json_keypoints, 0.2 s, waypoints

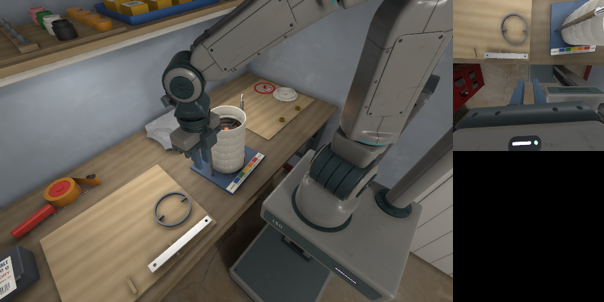R 254 -270 338, 0 1 -100, -100 -9 0, 18. Base. Camera 458 17 736, -49 -48 -73, -68 74 -3
{"arm": {"points": [254.5, -270.6, 458.5, 272.9, -267.8, 338.5, 235.5, -271.2, 338.5]}, "base": [0.0, 0.0, 0.000]}

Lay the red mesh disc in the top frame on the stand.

{"arm": {"points": [254.2, -270.1, 458.8, 272.1, -267.3, 338.7, 234.7, -270.8, 338.9]}, "base": [-98.4, 0.0, 0.000]}
